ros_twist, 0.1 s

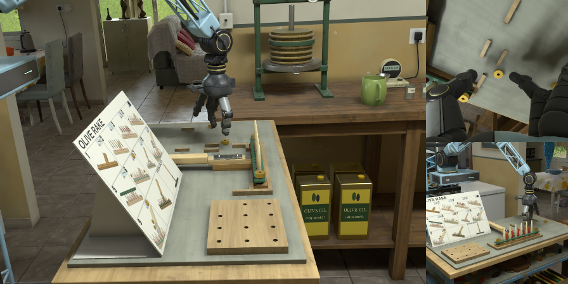R 755 240 92, -2 0 -100, -47 89 1, 67, tips 0 -53 176, 30 125 157, 0 36 178, -30 121 161. Base. Camera 835 -1228 565, -6 94 -34, 100 5 -5

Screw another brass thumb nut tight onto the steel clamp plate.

twist: {linear: {x: -0.022, y: 0.135, z: -0.008}, angular: {x: 0.00, y: 0.00, z: 0.35}}
gripper: {position: 0.054}
thumb: {thumb_x: 0.000, thumb_y: 0.037, thumb_z: 0.000}
index: {index_x: 0.000, index_y: 0.000, index_z: 0.000}
middle: {middle_x: 0.000, middle_y: 0.000, middle_z: 0.000}
ring: {ring_x: 0.000, ring_y: 0.000, ring_z: 0.000}
cmd_vel: {linear: {x: 0.000, y: 0.000}, angular: {z: 0.00}}
